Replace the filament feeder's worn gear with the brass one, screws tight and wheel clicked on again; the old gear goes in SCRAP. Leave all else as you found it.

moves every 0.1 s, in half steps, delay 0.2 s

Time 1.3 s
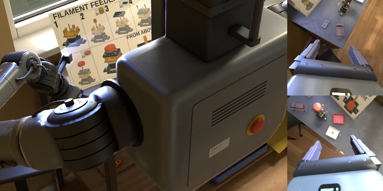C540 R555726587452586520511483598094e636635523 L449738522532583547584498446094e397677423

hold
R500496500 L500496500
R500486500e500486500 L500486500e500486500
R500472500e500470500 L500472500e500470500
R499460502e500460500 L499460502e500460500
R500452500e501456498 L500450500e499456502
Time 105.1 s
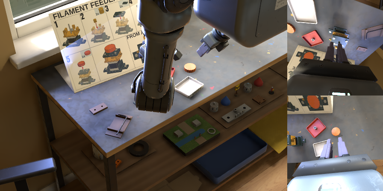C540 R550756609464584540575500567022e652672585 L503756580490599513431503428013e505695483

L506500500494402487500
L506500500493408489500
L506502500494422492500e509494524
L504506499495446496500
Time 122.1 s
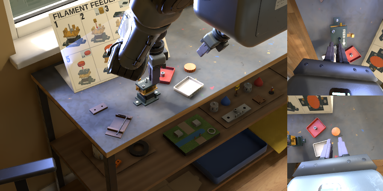C540 R550756609464584540575500567022e652672585 L505766579500600500454500589013e487685504

L500500500499388502500
L500500500499388502500
L500500500500388500500
L499500502502390501500
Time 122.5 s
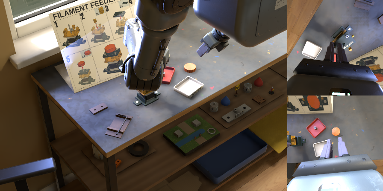C540 R550756609464584540575500567022e651672585 L505766579500600500403500522013e497690498

L500500500501390503500
L500500500500388500500
L502500501500388500500
L499500502501388503500
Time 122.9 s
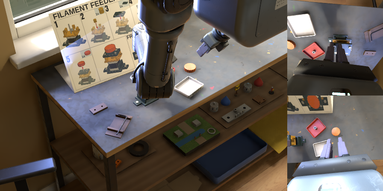C540 R550756609464584540575500567022e651672585 L505766579500600500420500441013e504693492

L500500500501390503500
L500500500500390500500
L500500500500394500487
L500500500499424502500
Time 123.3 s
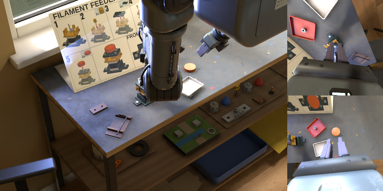C540 R550756609464584540575500567022e651672585 L505766579500600500493500400013e509694490

L500500500499458502500
L499500502502482501500
hold
hold
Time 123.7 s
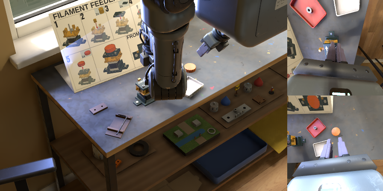C540 R550756609464584540575500567022e652672585 L505766579500600499542499409007e512694491

hold
hold
L499498502500524500500
L499498502500552500500
L499500502500580500500
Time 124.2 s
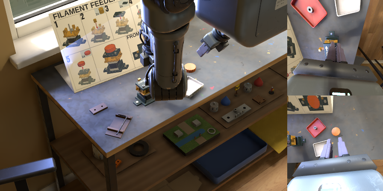C540 R550757609464584540575500567022e652672585 L505766579500600500540500408007e512694491

L499500502500602500500
L500500500500610500500
L500500500500612500500
L500500500499614502500
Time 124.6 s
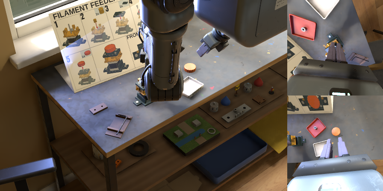C540 R550756609464584540575500567022e651672585 L505766579500600500475500403007e510694491

L500500500501614503500e468496513
L500500500500612500500
L500500500500612500500
L498500499500612500500
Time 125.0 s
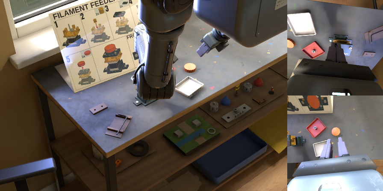C540 R550756609464584540575500567022e652672585 L505766579500600500410500456007e505693492

L498500499499614502500
L498500499499614502500
L498500499500612500500
L498500499500612500500
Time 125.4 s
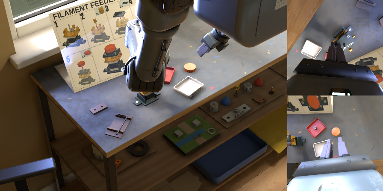C540 R550756609464584540575500567022e652672585 L505766579500600500408500540007e498691497

L498498499501612503500
L497498501501612503500
L497500501500612500500
L497498501500612500500
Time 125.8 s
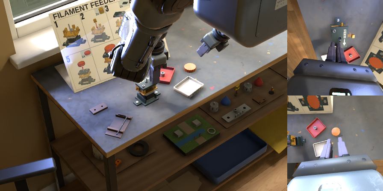C540 R550756609464584540575500567022e652672585 L505766579500600500471500596007e489686503

L497498501500612500500
L497498501501614503500
L497498501502614501500
L497498501500612500500
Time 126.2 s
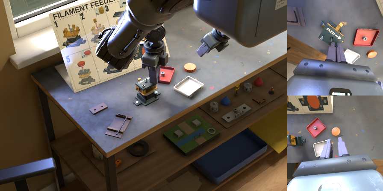C540 R550757609464584540575500567022e652672585 L505766579501600500554500584007e480680510

L497498501500612500500
L497498501502612501500
L499498502502612501500
L499498502502612501500
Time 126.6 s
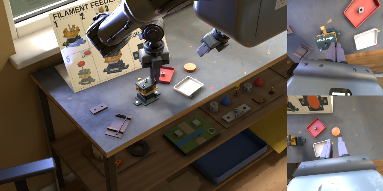C540 R550756609464584540575500567022e652672585 L505766579501600500599499514007e475673516

L499498502502612501500
L499498502500612500500
L499498502499612502500
L499498502502612501500e495474522
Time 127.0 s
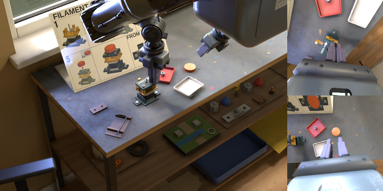C540 R550756609464584540575500567022e652672585 L505766579500600500575500434007e471666521

L499498502500606500510
L499498502500576500507
L500498500500542500500
L500498500500518500500
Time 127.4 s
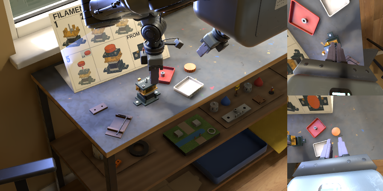C540 R550756609464584540575500567022e651672585 L505766579500600500504500400007e470660526

hold
L500502500500500500500
hold
hold
hold
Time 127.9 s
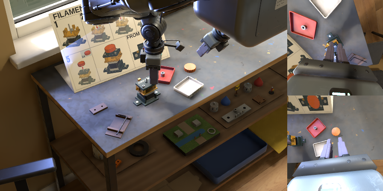C540 R550756609464584540575500567022e651672585 L505766579500600500491500400014e469658527

L502500501500476500500
L502500501500448500500
L500500500500420500500
L498500499500398500500
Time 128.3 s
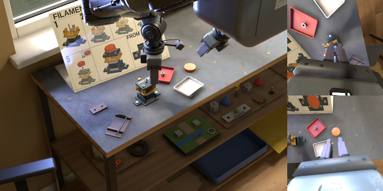C540 R550756609464584540575500567022e652672585 L505766580500600500504500400014e470659527

L498500499500390500500
L501500498500388500500
L500500500500388500500e511536472
L500500500499388502500
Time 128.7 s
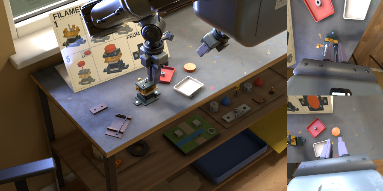C540 R550756609464584540575500567022e651672585 L505766579500600500572500431014e470664523

L500502500499388502500
L502500501500388500500
L500500500500388500500
L500500500500388500500
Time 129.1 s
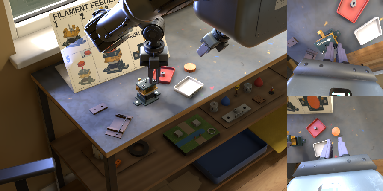C540 R550756609464584540575500567022e652672585 L505766579500600500600500510014e474671517

L502500501500388500500
L500500500499388502500e528532472
L500500500499388502500
L501502498500388500500
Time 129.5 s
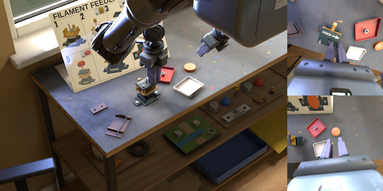C540 R550756609464584540575500567022e652672585 L505766580501600500557500582014e478677512

L499500502502388501500
L500500500500388500500
L500500500500388500500
L500502500499388502500
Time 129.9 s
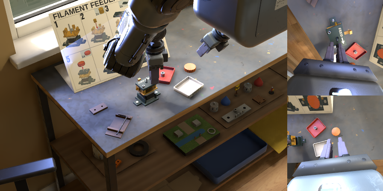C540 R550756609464584540575500567022e652672585 L505766580500600500474500597014e485684506

L500500500499388502500
L500500500500388500500
L500500500502388501500
L500500500501390503500
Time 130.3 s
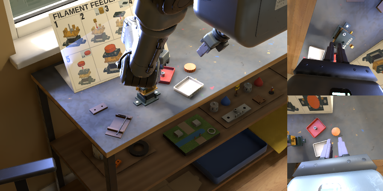C540 R550756609464584540575500567022e652672585 L505766579500600500410500543014e494689500

L502500501500390500500
L502500501500388500500
L500500500499388502500
L500500500501390503500
